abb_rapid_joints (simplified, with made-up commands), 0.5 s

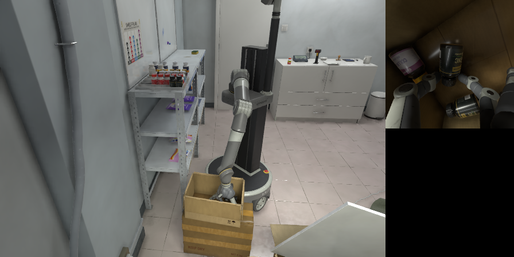R joints -48 98 -16 66 53 27 70, 483 348 407, -3 9 -100, 12 -99 -10, 40, tips 0 -32 176, 30 124 157, 0 30 178, -30 125 156. Torso joints 739. Base. Camera 1325 1140 1577, -53 -72 -46, -80 60 -3
MoveAbsJ [-48.1,97.6,-15.9,66.3,53.0,27.5,69.5], v10, fine, tool0;
g_MoveTo 39.6;
Set_thumb [0.0,-32.4,176.1];
Set_index [30.3,124.4,157.0];
Set_middle [0.0,30.5,178.4];
Set_ring [-30.3,125.1,156.4];
Set_torso [739.3];
Set_base [0.0,0.0,0.0];

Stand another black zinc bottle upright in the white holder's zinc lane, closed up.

g_MoveTo 16.3;
Set_thumb [0.0,-25.9,175.2];
Set_index [30.3,123.4,158.0];
Set_middle [0.0,22.5,176.6];
Set_ring [-30.3,123.1,158.5];
Set_base [0.0,0.2,0.0];
